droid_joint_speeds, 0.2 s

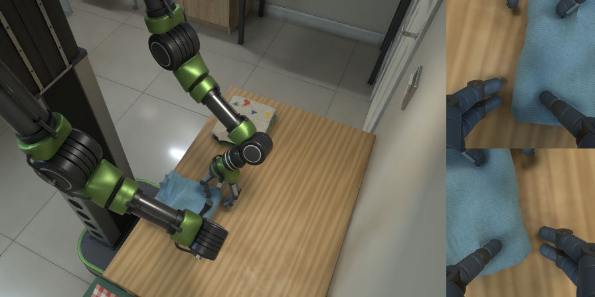R joints -8 9 54 25 -104 5, 386 -85 816, -4 33 -94, 99 -10 -8, 44, tips 0 -31 146, 12 30 147, -12 30 147. L joints -15 11 51 30 -101 10, 385 36 815, -4 -33 -94, -99 -11 8, 44, tips 0 31 145, 12 -30 146, -12 -30 147. Torso joints 831. Base. Camera 642 -437 1805, -26 53 -81, 90 44 -1

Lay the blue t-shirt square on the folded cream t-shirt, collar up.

[0.00, 0.07, -0.19, -0.01, 0.12, -0.06, 0.65, 0.000, 0.000, 0.000, 0.000, 0.000, 0.000, 0.000, 0.000, 0.000, 0.00, 0.06, -0.18, -0.01, 0.10, -0.06, 0.65, 0.000, 0.000, 0.000, 0.000, 0.000, 0.000, 0.000, 0.000, 0.000, 0.000, 0.000, 0.000, 0.00]
